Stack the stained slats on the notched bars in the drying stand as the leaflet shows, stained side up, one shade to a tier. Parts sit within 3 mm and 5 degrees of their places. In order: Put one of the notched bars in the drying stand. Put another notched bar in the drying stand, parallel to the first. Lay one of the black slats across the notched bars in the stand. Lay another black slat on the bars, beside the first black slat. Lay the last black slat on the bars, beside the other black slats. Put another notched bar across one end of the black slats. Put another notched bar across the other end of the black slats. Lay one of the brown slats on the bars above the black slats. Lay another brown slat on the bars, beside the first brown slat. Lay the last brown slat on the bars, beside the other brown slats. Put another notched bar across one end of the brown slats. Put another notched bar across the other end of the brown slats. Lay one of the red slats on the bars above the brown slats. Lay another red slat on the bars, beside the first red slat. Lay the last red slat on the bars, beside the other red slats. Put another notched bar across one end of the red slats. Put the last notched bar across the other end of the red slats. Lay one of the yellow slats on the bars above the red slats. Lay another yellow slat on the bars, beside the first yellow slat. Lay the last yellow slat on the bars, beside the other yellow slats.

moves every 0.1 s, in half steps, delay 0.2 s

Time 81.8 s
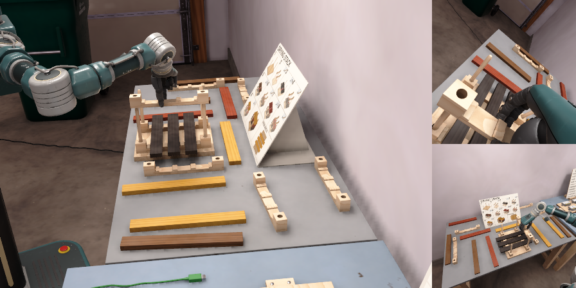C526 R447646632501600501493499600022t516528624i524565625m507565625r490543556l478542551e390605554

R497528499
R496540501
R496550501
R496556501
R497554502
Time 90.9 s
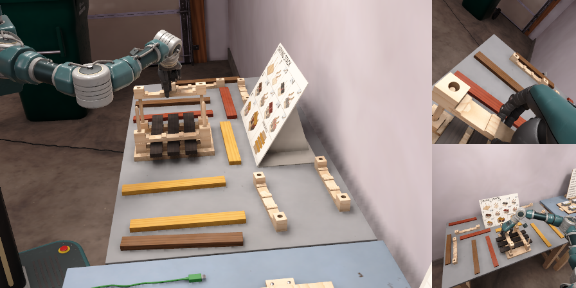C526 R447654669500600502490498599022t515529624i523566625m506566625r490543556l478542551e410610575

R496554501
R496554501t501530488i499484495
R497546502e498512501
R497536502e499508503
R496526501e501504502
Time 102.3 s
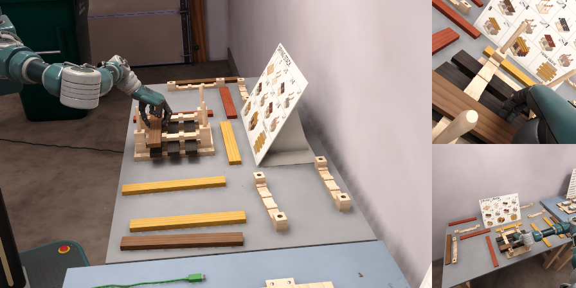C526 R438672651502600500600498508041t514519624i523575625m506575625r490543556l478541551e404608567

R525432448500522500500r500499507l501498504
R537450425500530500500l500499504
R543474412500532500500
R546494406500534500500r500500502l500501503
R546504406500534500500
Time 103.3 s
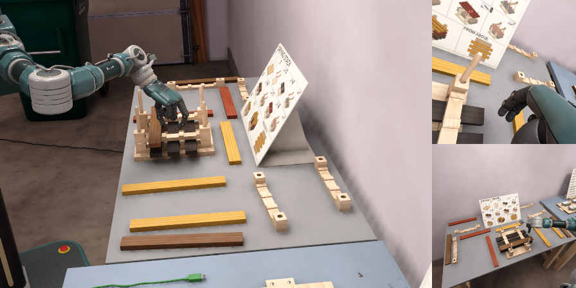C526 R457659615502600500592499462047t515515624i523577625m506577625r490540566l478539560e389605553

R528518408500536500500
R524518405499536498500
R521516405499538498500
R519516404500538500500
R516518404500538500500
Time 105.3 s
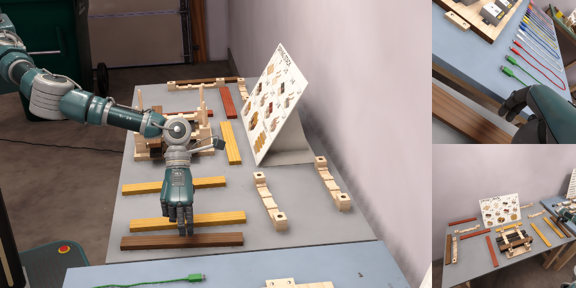C526 R471680514500600501500501400047t515515624i523577625m506577625r490540566l478539560e389608553

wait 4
R497496502
hold
hold
hold
R489510502
R485522503
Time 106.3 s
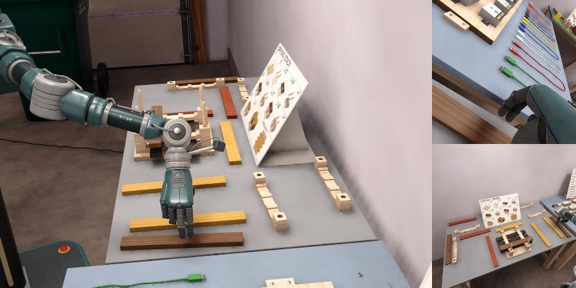C526 R471680514500600500500500400047t515515624i523577625m506577625r490540566l478539560e390608553

R484530501
R489530502
R495528503
R497522502
R496510501
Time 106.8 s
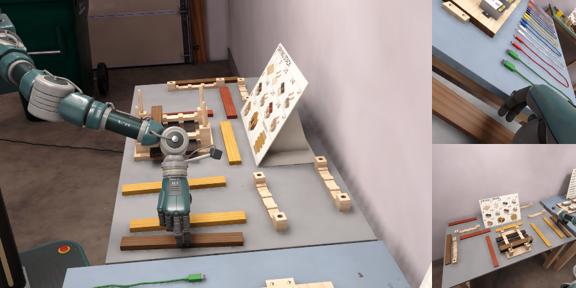C526 R469687514500600500500500400047t515515624i523577625m506577625r490540566l478539560e389609553

hold
hold
Rt500505500i500495500m500494500
Rt500511500i500490500m500490500
Rt500509499i500497500m500496499r500500499l500500499
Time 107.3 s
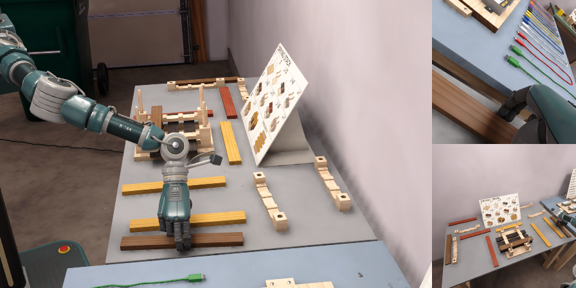C526 R469690514500600500500500400047t515516624i523577625m506577625r490540566l478539560e390610554

Rt500499500i500499500m500499500r500499500
Rt501509498i500495499m500494498r500500499
Rt502522494i499487497m500486496r500500497l501500498
Rt503535488i498482495m499482493l501500497
Rt503535488r500500497
R497484502i498482495m499482493r500500497l501500498
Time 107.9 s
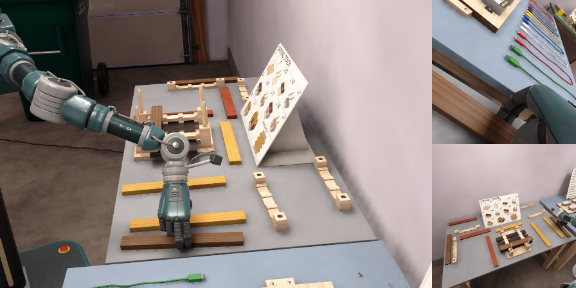C526 R469690514500600500500500400034t515522624i524570625m506570625r490540565l478539559e390610554

R497460502r500500497l500500498
R495432503502496499500t503535487r500500497l500500498
R492412503500488500500t503534488i498483496m500483494r500500497l500500498
R492406505500476500500t503533489i498484496m500484495l500501498
R489412509500468500500t503531490i498485496m500485495r500501498l500501498
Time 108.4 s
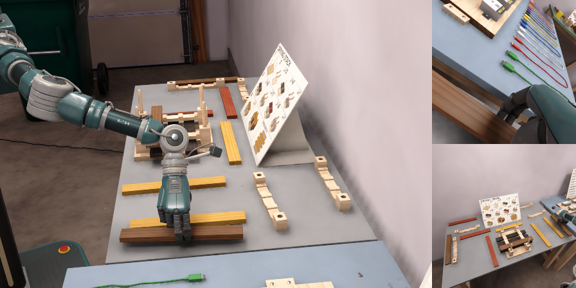C526 R469682514501600500502500400032t515522624i523569625m506569625r490540560l479540555e387608552

R488420510500464500500t502528491i499486496m499486495l500501498
R486428512500462500500t502525493i499488497m499488495
R483432514500462500500t502523494i499489497m500489496r499501499l500501499
R479434519500462500500t501522494i499490497
R470438524501460502500t501521494m500490496r499501499e444496480
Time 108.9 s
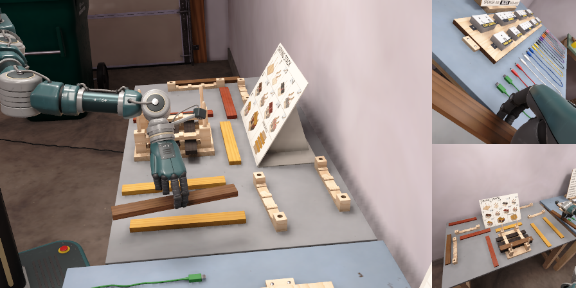C526 R466659516501600500530500405032t515522624i524570625m506570625r491541557l478541552e374601544

R463446531501460502500t501522494r500502499
R458454537502464499500t502527492i498488497m499487495
R456460538502468499500t503531490i498485496m499485494
R458468535501474502500t503532489i498484496m499484494
R468476528501480502500
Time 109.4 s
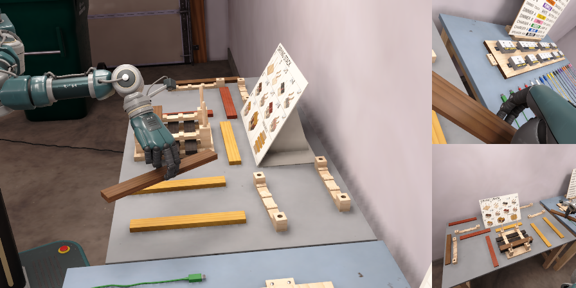C526 R458644523501600500562499422033t515522624i524570625m506570625r490543556l478542551e358599538

R480486518500488500500t503533489
R491492508t503532489
Rt503531490i499485496
Rt503529491i499486496m500486495
Rt502527491
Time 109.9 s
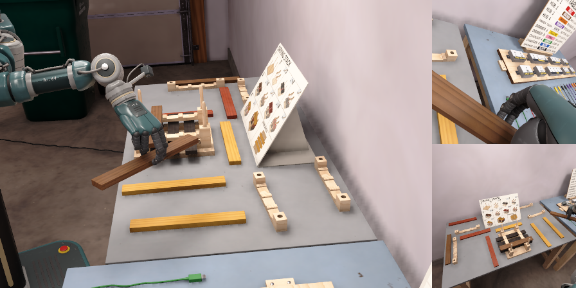C526 R451639528501600499574499432032t515523624i523570625m506570625r490543556l478542551e349598537

Rt502526492i498487496m499487495
Rt502525493i498488497m499487496
R499500503
hold
hold
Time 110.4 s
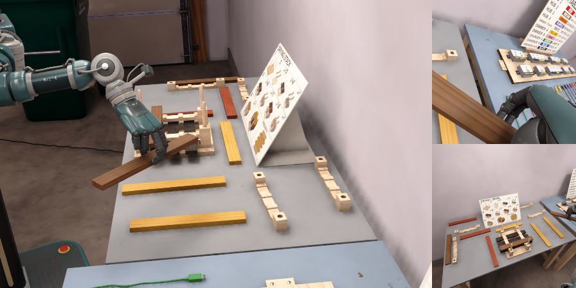C526 R451639528500600500573499432032t515522624i523570625m506570625r490543556l478542551e349598537

hold
B502502500
B505507500
Rt502526492 B510515500
B516524500
B521532500
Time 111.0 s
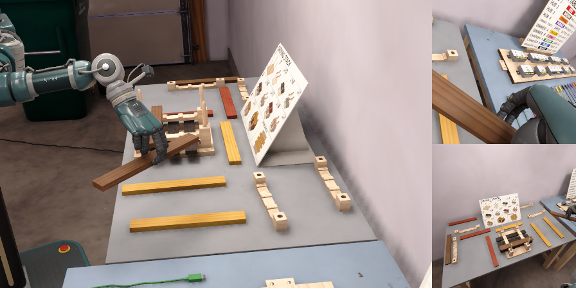C526 R452639529500600500573500432033t515522624i523570625m506570625r490543556l478542551e349598538

R502498506t503527492i499487497m500486495 B525539500
B529545500
B532549500
B534553500
B536556500
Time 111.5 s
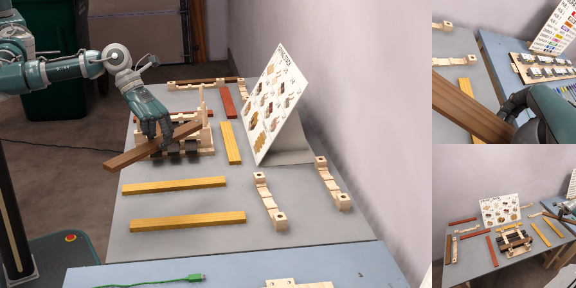C526 R454639551501600500573499432033t515522624i524570625m507570626r490543556l478542551e351598559

B537557500
B537558500
Rt502526492m499487495 B537557500
B536555500
B534552501
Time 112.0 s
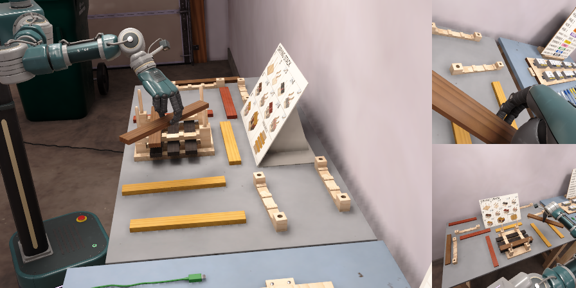C526 R458639587500600500573499432033t515522624i524570625m507570625r490543556l478542551e356598595

B531548501
B528542500
B523536499
B519529500
B514522500
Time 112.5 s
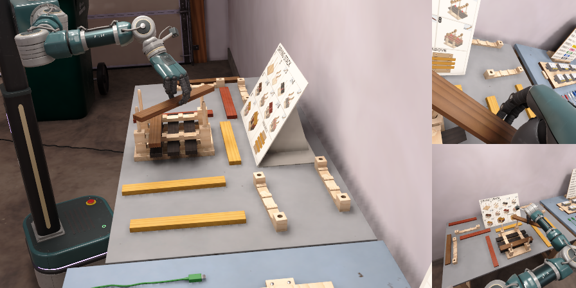C526 R462639620500600499574499432033t515522624i524570625m507570625r490543556l478542551e360598628

B509514500
B504506500
hold
hold
hold
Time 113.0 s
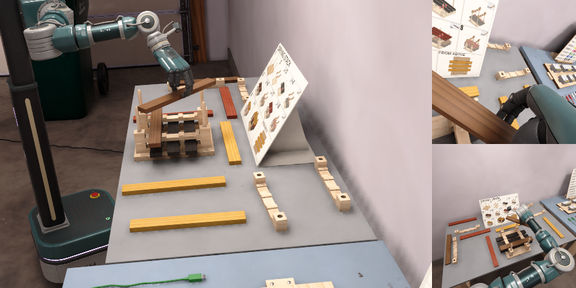C526 R463639632500600499573499432033t515522624i524570625m507570625r490543556l478542551e361598640

R497496507500498500500
hold
hold
hold
R493490514500494500500
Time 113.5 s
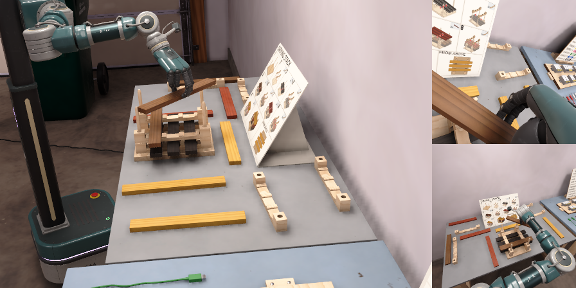C526 R463639632500600500574500433033t515522624i524570625m507570625r490543556l478542551e361598640

R485484529500488500500
R477488541500478500500
R472500552502470499500
R471512555502466499500
R475518550500466500500
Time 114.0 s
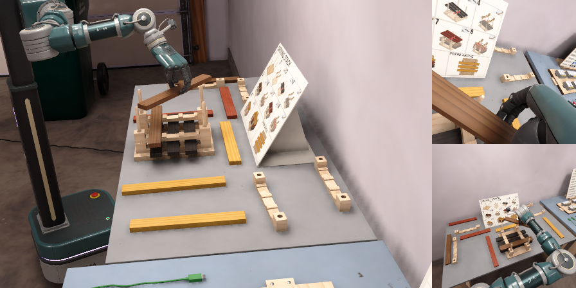C526 R461637637500600500580500440033t515522624i524570625m507570625r490543556l478542551e357598640

R479528540500466500500
R483538533502466499500
R488544525502466499500e483514499
R489548519502466499500
R491554515500466500500
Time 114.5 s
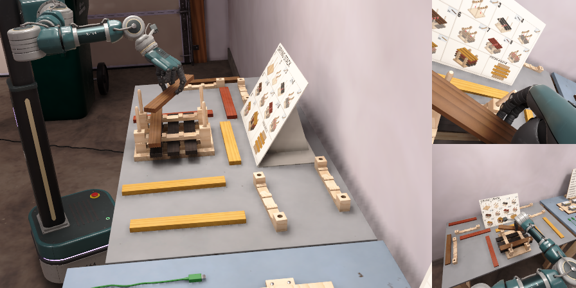C526 R455644649501600500595499468033t515522624i524570625m507570625r490543556l478542551e348598639

R493556512500466500500
R495554508500470500500
R498550504500474500500
R498542504500482500500
R499532503500490500500
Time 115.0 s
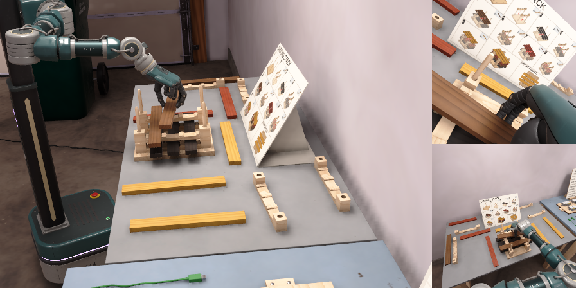C526 R453658652501600501600499499033t515522624i524570625m507570625r490543556l478542551e346600639

R499518503e504512499
hold
hold
hold
R499504503499500498500
